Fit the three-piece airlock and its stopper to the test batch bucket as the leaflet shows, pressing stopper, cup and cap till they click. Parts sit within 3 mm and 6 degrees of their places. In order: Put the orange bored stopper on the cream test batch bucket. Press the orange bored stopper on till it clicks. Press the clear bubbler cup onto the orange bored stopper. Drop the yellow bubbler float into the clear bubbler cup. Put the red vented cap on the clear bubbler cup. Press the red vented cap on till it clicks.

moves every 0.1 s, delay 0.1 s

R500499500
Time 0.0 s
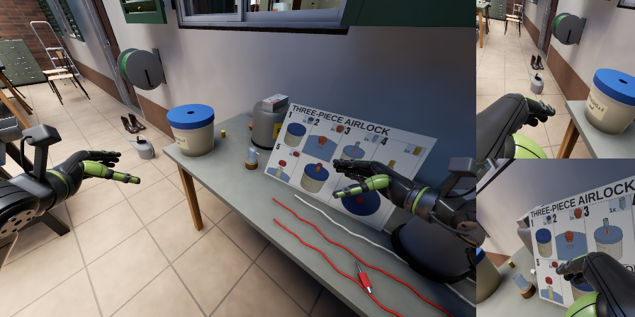C538 R566574327418543537540496592096t515488623i521606624m504606625r487607622l472604602e619601229 L432567329549563561573508432096t515512623i521394624m504394625r487393622l472396602e386596251 E495538

Lm500502500
Li498500500m500519499r500511501l500502501
Li496500500m500544485r500542494l502524507
Li495500500m501555462r502563467l506554496
Lm502540457r503550448l507560468
Li498500500m502517470l505538455
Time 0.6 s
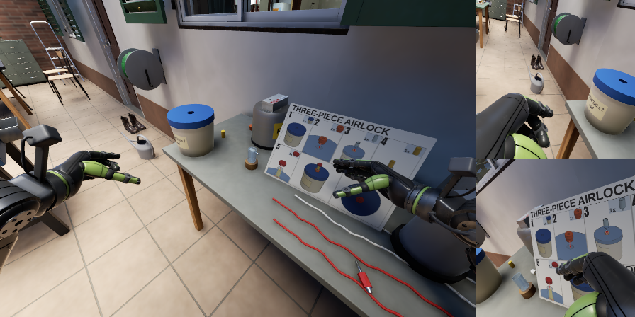C538 R566574327418543537540496592096t515488623i521606624m504606625r487607622l472604602e619601229 L432568329549563561573508432076t515512623i517395624m505448599r488450602l476439605e386596251 E495538

Ll501511465
Lm500501494l500500486
Lt500499500i500501500m500500495r500499495l500499494
R500495499 L498497504t500488501i500511501
R501487497 L496494510499498500500t500485501i500513501
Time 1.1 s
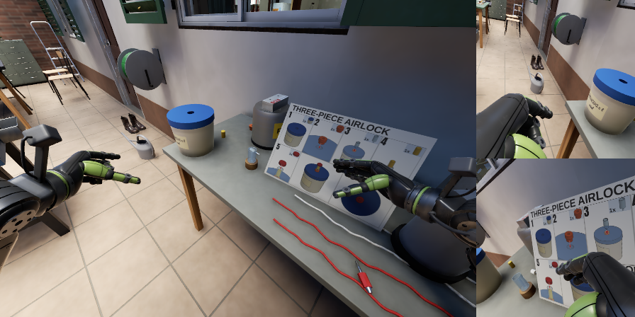C538 R566574326418543537540496592096t515488623i521606624m504606625r487607622l472604602e619601229 L432567329549563561573508432070t515511623i515396624m506457575r490460568l478462561e386596251 E495538

R502475494 L494489519498497500500t500485501i500515501
R504464491 L491484529498496501500t500487500i500514500
R505454489499501499500 L489482534497495501500t500494500i500507500
R505448489498502498500 L489482533497495500500t501481499i501518499m500500497r500500497l501499498
R504446491 L491485526498496500500t500494500i500506500m500500499r500500499l500499500
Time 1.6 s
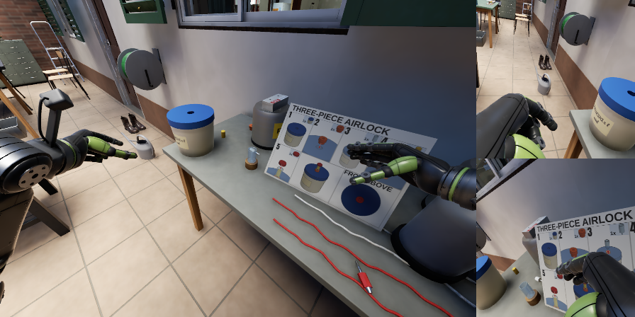C538 R568556322419544538541496591096t515488623i521606624m504606625r487607622l472604602e625593235 L428560343544566561578506437039t515491624i516417625m506457574r490460566l479461560e388590263 E495538

R503445495499501499500 L493489518499497501500t501481497i501518497m500500498r500500498l500499498
R500448504500500500500 L495493510t499506500i499493500m500500502r500500502l500500501
R497452517501499501500 L498497504500499500500
R494458529502498502500
R491463538502498502500
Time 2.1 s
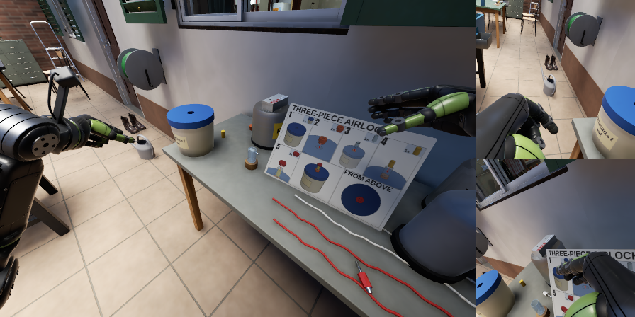C538 R569529325419545538541497591096t515488623i521606624m504606625r487607622l472604602e634566245 L425557350542568561580505440032t515485624i515421625m506457574r490460566l479461559e390585271 E495538

R490467539
R492470534 L499499499
R494475525
R496481517e494476507
R499489509501500501500
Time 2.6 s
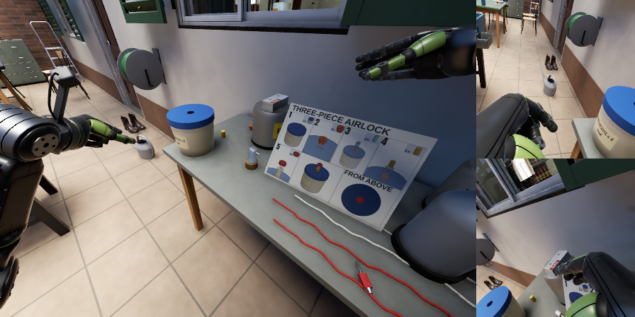C538 R565513342418544537539496592096t515488623i521606624m504606625r487607622l472604602e633535248 L425557350541567561580505440035t515488624i515419625m506457574r490460566l479461560e390585271 E495538

R500496503
hold
hold
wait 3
R500498498 L499498499
hold
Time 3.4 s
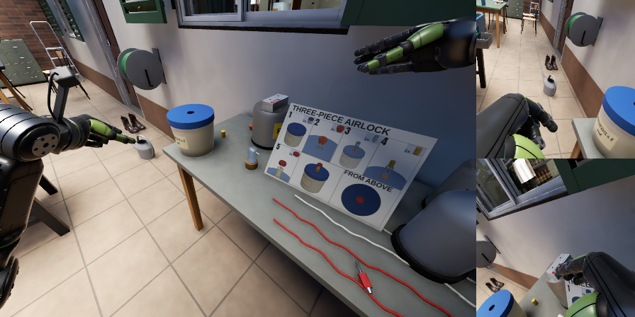C538 R564511344418543537539496592096t515488623i521606624m504606625r487607622l472604602e632532250 L425557350541567561580505440035t515488624i515419625m506457574r490460566l479461560e390585271 E495538

hold
R499499499
B500501499
B500504497
B501508494
B502512490
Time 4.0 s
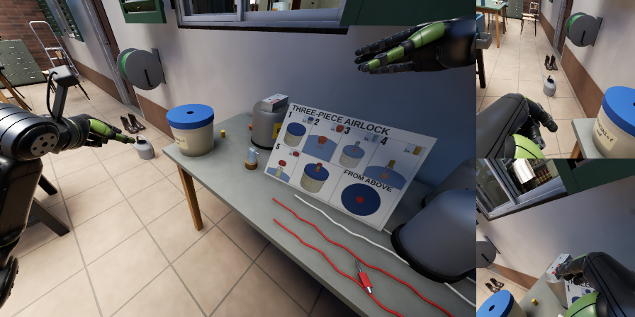C538 R564511344418543537539496592096t515488623i521606624m504606625r487607622l472604602e632532250 L425556350541567561580505440035t515488624i515419625m506457574r490460566l479461560e390585271 E495538

B502516486
B502520483
B502524481
B503528478
B504532474
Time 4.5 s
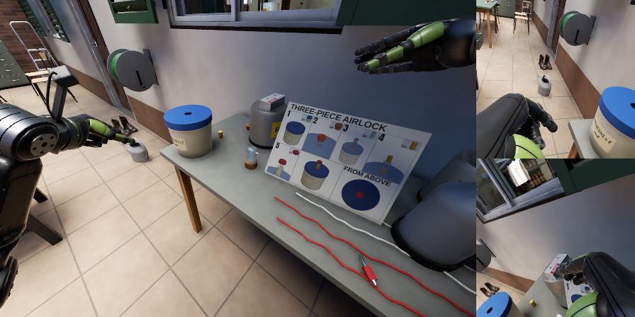C538 R564511344418543537539496592096t515488623i521606624m504606625r487607622l472604602e632532250 L425556350541567561580505440035t515488624i515419625m506457574r490460566l479461560e390585271 E495538

B505535471
B505538468
B505542466
B506545463
B507549460
